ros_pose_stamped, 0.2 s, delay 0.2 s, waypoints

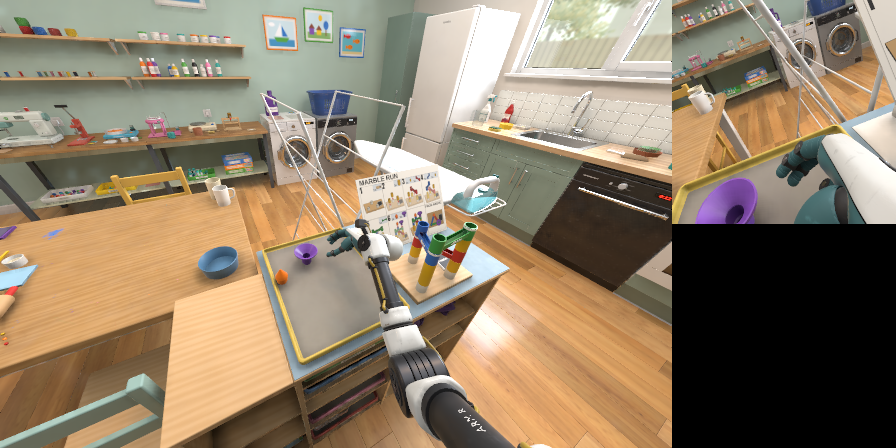R 695 -162 894, 25 78 -57, 95 -30 0, 55, tips 15 12 124, 24 82 125, 6 82 125, -10 40 66, -21 39 59. Base. Head -14 31. Camera 115 -25 1417, 79 -21 -58, -25 -97 2
pose: {position: {x: 0.6945, y: -0.1624, z: 0.8936}, orientation: {x: -0.716, y: -0.524, z: -0.373, w: 0.272}}
gripper: {position: 0.0553}
thumb: {thumb_x: 0.0150, thumb_y: 0.0116, thumb_z: 0.1243}
index: {index_x: 0.0235, index_y: 0.0819, index_z: 0.1251}
middle: {middle_x: 0.0062, middle_y: 0.0820, middle_z: 0.1251}
ring: {ring_x: -0.0098, ring_y: 0.0402, ring_z: 0.0660}
little: {little_x: -0.0213, little_y: 0.0389, little_z: 0.0594}
base: {forward: 0.0000, left: 0.0000, turn_left: 0.000}
head: {pan: -0.249, tilt: 0.549}

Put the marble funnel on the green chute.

pose: {position: {x: 0.6970, y: -0.1527, z: 0.8736}, orientation: {x: -0.714, y: -0.526, z: -0.371, w: 0.274}}
gripper: {position: 0.0552}
thumb: {thumb_x: 0.0150, thumb_y: 0.0117, thumb_z: 0.1243}
index: {index_x: 0.0235, index_y: 0.0821, index_z: 0.1251}
middle: {middle_x: 0.0062, middle_y: 0.0821, middle_z: 0.1252}
ring: {ring_x: -0.0099, ring_y: 0.0411, ring_z: 0.0654}
little: {little_x: -0.0211, little_y: 0.0391, little_z: 0.0586}
base: {forward: -0.0001, left: 0.0006, turn_left: 0.000}
head: {pan: -0.250, tilt: 0.549}
